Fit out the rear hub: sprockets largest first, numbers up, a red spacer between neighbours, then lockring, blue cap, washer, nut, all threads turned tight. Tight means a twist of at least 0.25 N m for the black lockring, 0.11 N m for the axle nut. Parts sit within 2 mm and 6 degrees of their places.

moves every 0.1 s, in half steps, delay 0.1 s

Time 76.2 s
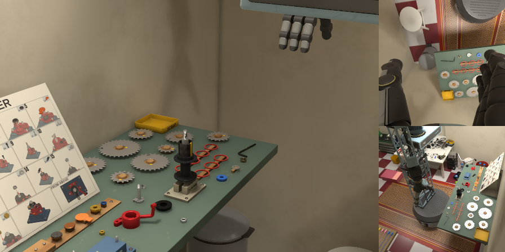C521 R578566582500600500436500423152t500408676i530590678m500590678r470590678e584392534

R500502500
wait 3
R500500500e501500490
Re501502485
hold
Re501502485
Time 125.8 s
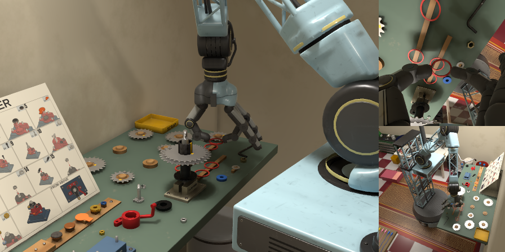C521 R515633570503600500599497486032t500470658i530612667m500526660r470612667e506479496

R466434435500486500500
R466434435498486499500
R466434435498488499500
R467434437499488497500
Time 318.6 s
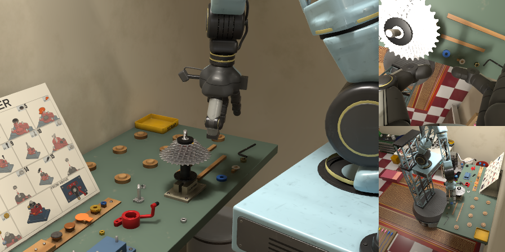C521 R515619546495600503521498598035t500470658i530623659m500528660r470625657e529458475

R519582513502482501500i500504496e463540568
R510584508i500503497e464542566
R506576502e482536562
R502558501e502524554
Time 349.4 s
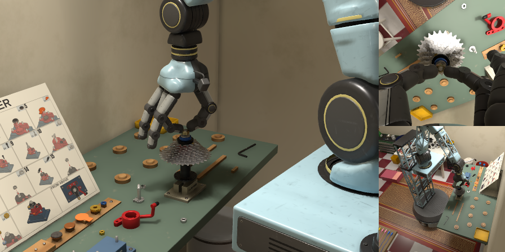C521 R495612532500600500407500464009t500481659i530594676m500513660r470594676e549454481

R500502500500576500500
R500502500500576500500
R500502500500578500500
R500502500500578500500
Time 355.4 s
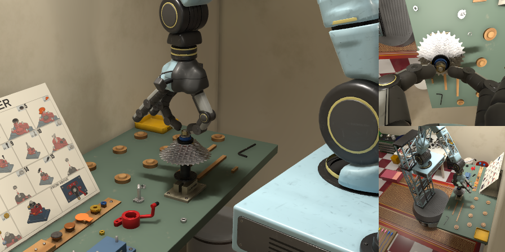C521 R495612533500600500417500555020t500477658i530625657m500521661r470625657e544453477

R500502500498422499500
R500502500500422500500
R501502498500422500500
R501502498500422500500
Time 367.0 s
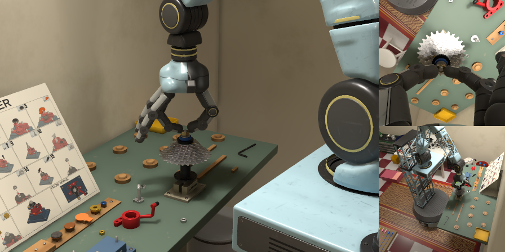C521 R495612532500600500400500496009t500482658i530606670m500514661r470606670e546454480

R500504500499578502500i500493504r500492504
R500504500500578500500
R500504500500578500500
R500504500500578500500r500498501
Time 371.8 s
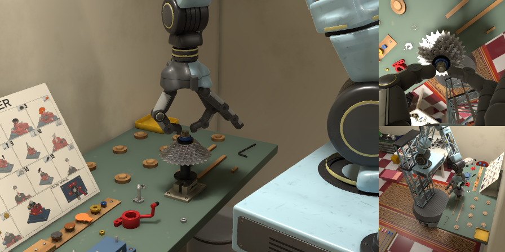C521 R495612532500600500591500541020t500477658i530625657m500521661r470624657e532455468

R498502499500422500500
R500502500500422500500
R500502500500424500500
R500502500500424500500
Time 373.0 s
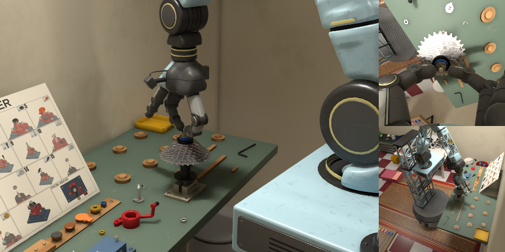C521 R495612533500600500442500582020t500477658i530625657m500521661r470624657e541454476

R501502498500422500500
R501502498500422500500
R498502499500422500500
R500502500500422500500
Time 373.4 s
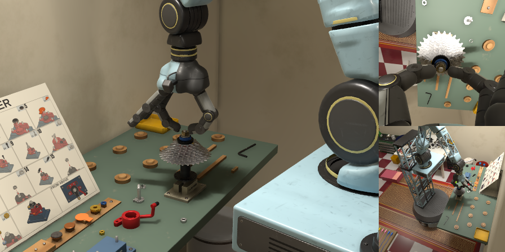C521 R495612532500600500407500536020t500477658i530625657m500521661r470624657e544454478

R500502500500424500500
R501502498500424500500
R501502498500422500500
R500502500500422500500
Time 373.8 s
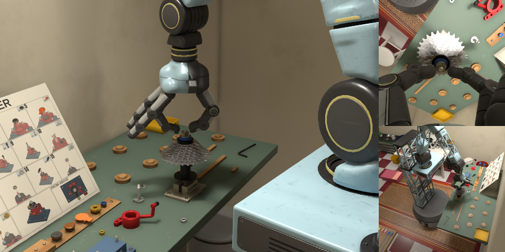C521 R495612532500600500402500478020t500477658i530625657m500521661r470624657e547454480

R500502500500422500500t500502500m500498500
R500504500501422498500t500505500m500494500
R501504498501428498500
R501502498500456500500t500504500m500494500
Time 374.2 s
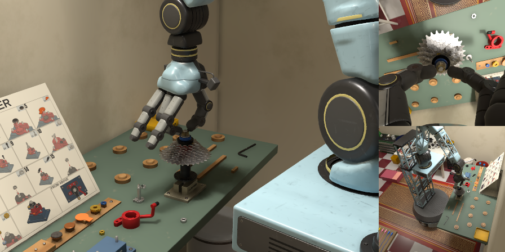C521 R495612532500600500431500427017t500479658i530625657m500519661r470624657e549454483

Rt500499500m500494500
R500502500500498500500m500494499
Rt500500499m500499499
Rt500504498i500498501m500495497r500498502
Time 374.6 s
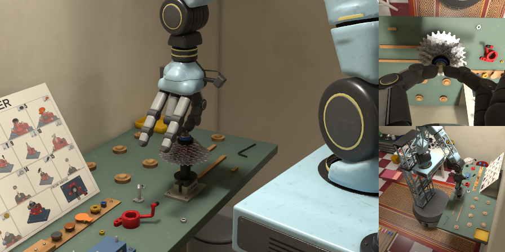C521 R495612532500600500447500415010t500480659i530625657m500513661r470624657e551454483

R501504503500506500500i500497503r500495504
R499502502500534500500t500504498i500496503m500494497r500494505
R499502502500562500500t500504498i500493505m500493496r500493505
R499504502500576500500t500505498m500492496r500494504
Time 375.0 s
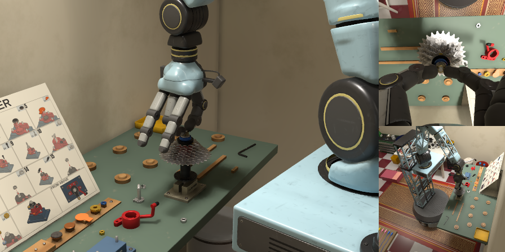C521 R495612532500600500439500421009t500481658i530622659m500514661r470620661e550454483

R499504502499578502500i500494505m500491495r500495504
R499502502499578502500t500506497i500496503m500490495r500497503
R499504502500578500500i500495504m500489494r500496503
R499504502500578500500i500495503r500495503
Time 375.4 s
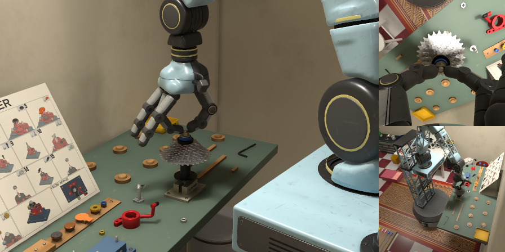C521 R495612532500600500406500467009t500481658i530614665m500514661r470614665e547454481

R499504502500578500500t500507496i500496503m500488493r500495503
R500504500500578500500i500496502m500487493r500496502
R500504500500578500500t500508496i500496502r500497502
R500504500500578500500i500496502m500486492r500497502
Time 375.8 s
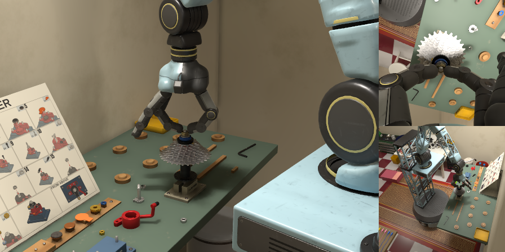C521 R495612533500600500403500525009t500481658i530609669m500513661r470609669e544454479

R500504500500578500500
R500504500500578500500t500509495i500497502m500484491r500497502
R500504500500578500500t500510494i500497502r500496502
R500504500500578500500i500496502m500483490r500496502
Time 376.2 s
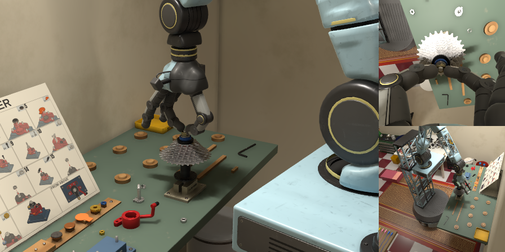C521 R495612533500600500434501575009t500481658i530605671m500513661r470606671e542454476

R500504500502576501500
R500504500502576501500t500511494i500497502m500482489r500497502
R500504500500578500500t500512493i500497502m500481488r500496502
R500504500500578500500
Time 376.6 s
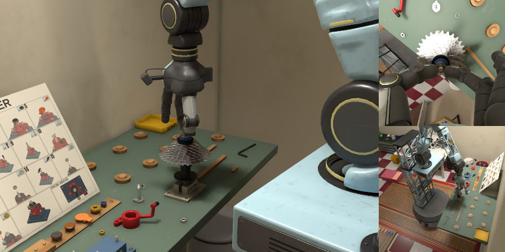C521 R495612533500600500486500599009t500481658i530601673m500513661r470602673e539454474

R500504500500578500500i500496502m500479487r500496502
R501504498500578500500
R501504498500578500500t500513493i500497501r500497502
R501504498500578500500
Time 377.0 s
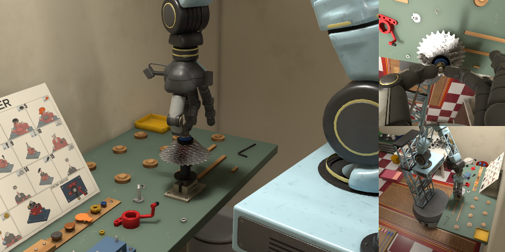C521 R495612533500600499543501590009t500481658i530598675m500513661r470597675e536454472

R499504497500578500500
R500504500501578498500i500499501r500499500
R500504500501578498500
R501504498500576500500
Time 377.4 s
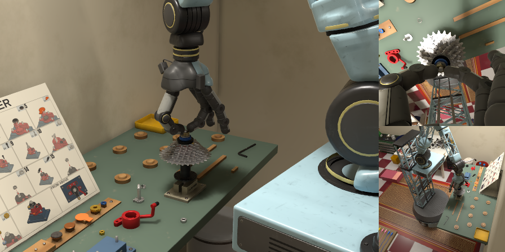C521 R496612533500600500586500551009t500481658i530596676m500514661r470595676e533455469

R501504498500576500500
R499506497500578500500
R499506497500578500500
R499506497500578500500
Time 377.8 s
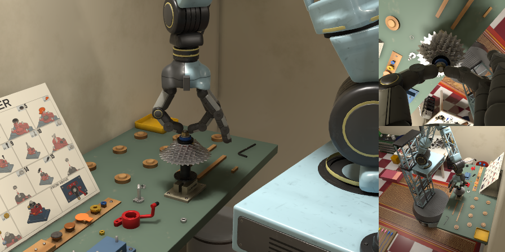C521 R496612532500600500600500495009t500481658i530595676m500514661r470595676e530455466

R499506497501578498500
R499506497499578497500
R498506499498578499500t500509494m500484490
R501506498500576500500t500503498m500494497
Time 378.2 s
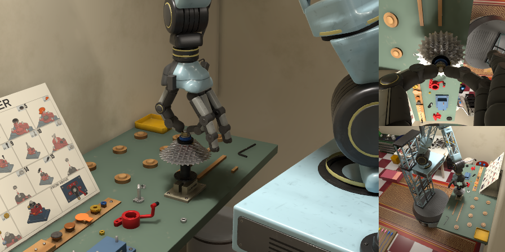C521 R495612532500600500580500440009t500481658i530595676m500514661r470595676e525456462

R501506498501572498500t500499500m500500501
R500506500501546498500m500501500
R500504500500516500500t500499500m500502500
Rt500498500m500502500
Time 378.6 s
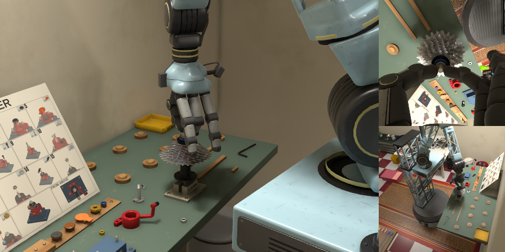C521 R495612532500600500543500410010t500480658i530595676m500514661r470595676e520458458

R500504500t500496500m500504500
Rt500495500i500510495m500507500r500510495
Rt500498500i500517491m500505500r500519489
Ri500522486r500520488
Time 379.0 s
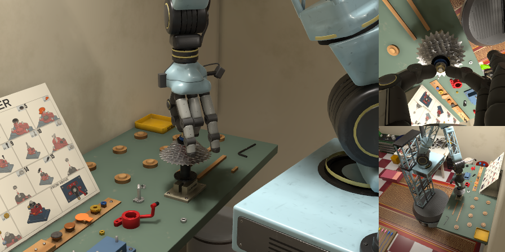C521 R495613532500600500542500409017t500477658i530597676m500518661r470597675e520458458

R502502501500482500500i500518487r500518488
R502502501500452500500r500512491
R502500501500430500500i500508494r500508494
R502500501500422500500
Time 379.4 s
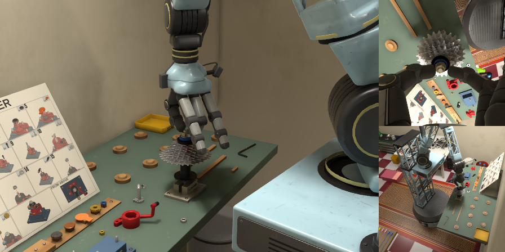C521 R495613532500600500556500417021t500477658i530620661m500521661r470620661e521458459

R499502502500422500500r500502498
R499502502500422500500i500501499
R499502502500422500500i500501499m500500499
R502502501500422500500
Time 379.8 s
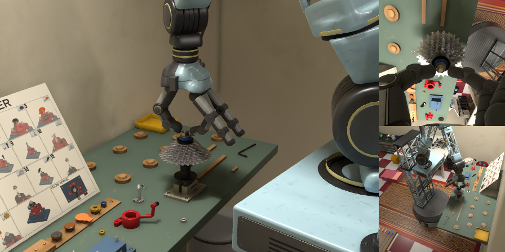C521 R496613532500600500593500463021t500477658i530624658m500521661r470624658e527456463

R502502501500424500500
R499502502500424500500
R499502502500422500500
R499502502500422500500
